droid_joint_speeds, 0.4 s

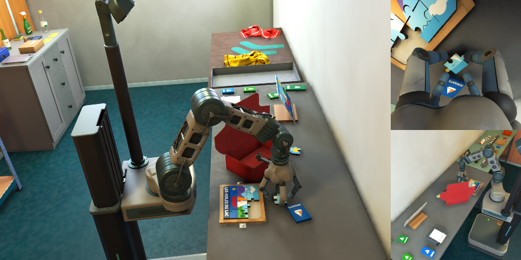R joints 71 -79 24 108 0 48 12, 488 -104 27, 0 0 -100, 100 -7 0, 57, tips 0 -38 158, 37 0 157, 0 38 157, -38 0 158. Torso joints 577. Base. Camera 222 -1209 1022, -1 86 -52, 99 -5 -11

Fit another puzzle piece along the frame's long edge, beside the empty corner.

[0.00, 0.00, 0.02, 0.00, 0.00, -0.02, 0.00, 0.68, 0.000, 0.012, 0.000, -0.012, 0.000, 0.000, 0.000, -0.012, 0.000, 0.000, 0.000, 0.000, 0.000, 0.000, 0.000, 0.000]
